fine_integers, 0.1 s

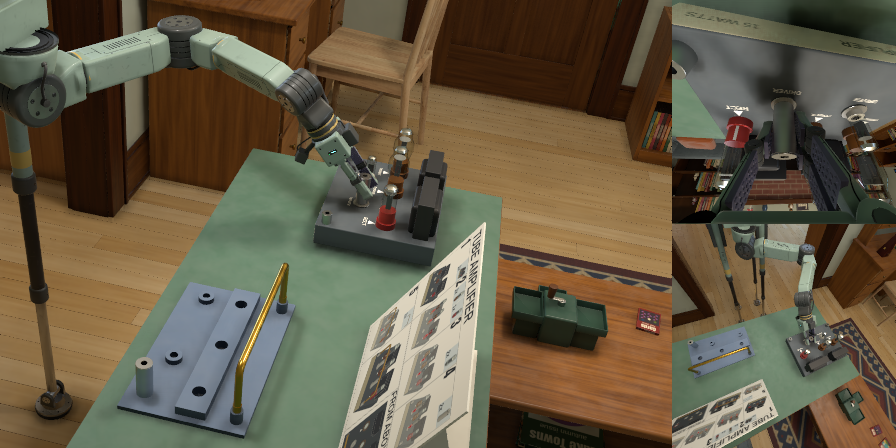R 870 165 96, 60 14 -79, -21 98 2, 24. Base. Camera 1063 -1277 960, -14 82 -55, 97 24 11
86973,16480,9640,-2569,24707,1111,2415,0,0,0

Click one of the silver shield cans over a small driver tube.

86973,16480,9239,-2578,24724,1100,0,6,-11,0
